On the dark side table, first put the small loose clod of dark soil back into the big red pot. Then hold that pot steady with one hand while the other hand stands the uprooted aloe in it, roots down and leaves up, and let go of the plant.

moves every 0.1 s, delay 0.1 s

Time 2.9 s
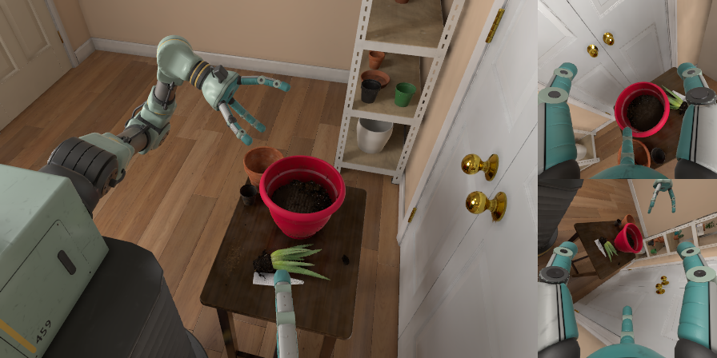C547 R502615289497552586585457529142t500418647i571541647m429541647e438581213 L495635419582541460457497410142t500582647i571459647m429459647e415672455

R498499499 L499498499
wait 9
L498499500e506504498
Le515509494
Le524513491
Le530513489
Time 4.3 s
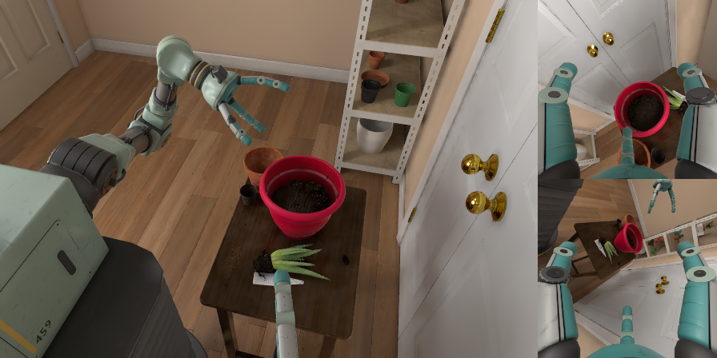C547 R502615289497552586585457529142t500418647i571541647m429541647e438581213 L495635419582541460457497410142t500582647i571459647m429459647e417673454

Le531512488
L499498499e531510488
Le530509488
Le529507488
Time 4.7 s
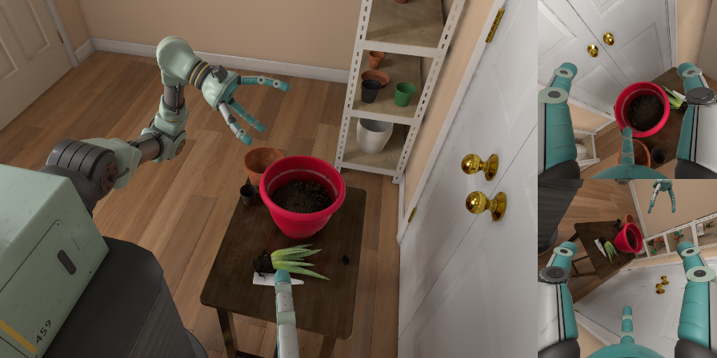C547 R502615289497552586585457529142t500418647i571541647m429541647e438581213 L495635419582541460457497410142t500582647i571459647m429459647e426677450

Le528506488
Le527505488
Le526504488
Le525503489
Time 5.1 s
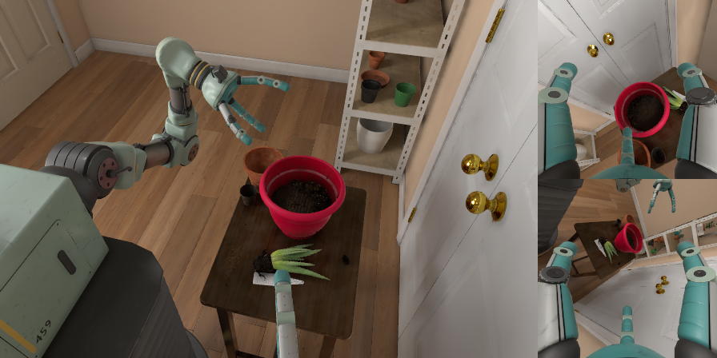C547 R502615289497552586585457529142t500418647i571541647m429541647e438581213 L495635419582541460457497410142t500582647i571459647m429459647e436679446

Le523502489
Le522501490
R499498500 L499499499t500497500i497502500m503502500e519500491
L502500496500498502500t500488500i490506500m510506500e514499494
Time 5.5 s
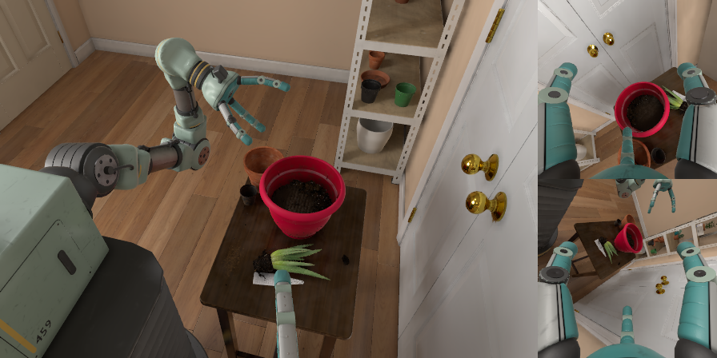C547 R502615289497552586585457529142t500418647i571541647m429541647e438581213 L495635419582541460457497410142t500582647i571459647m429459647e443680443

L507503493500496505500t500488500i490506500m510506500e508497499
L517508486500492510500t500490500i490505500m510505500e503491505
L527513480499488516500t500493500i490505500m509505500e502484510
L536517473498484521500t500494500i490506500m510506500e505472516
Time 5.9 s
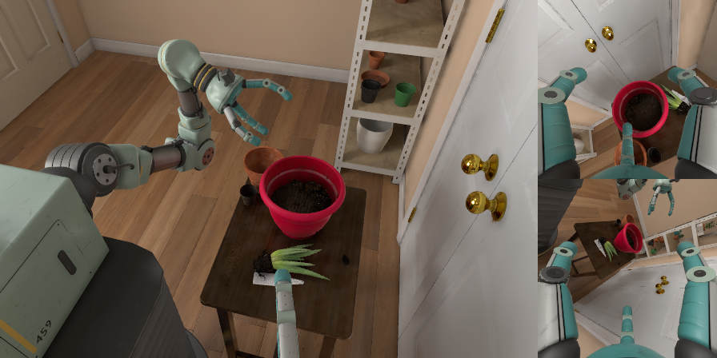C547 R502615289497552586585457529142t500418647i571541647m429541647e438581213 L499637417581546464462494408121t500569647i559466647m441466647e447679442

L542519470498482524500t500495500i491506500m510506500e511459519
L541520470498482523500t500494500i491506500m509506500e514453519
L537518473499483521500t500493500i490506500m510506500e519451515
L533516476499485518500t500492500i490506500m510506500e520452510
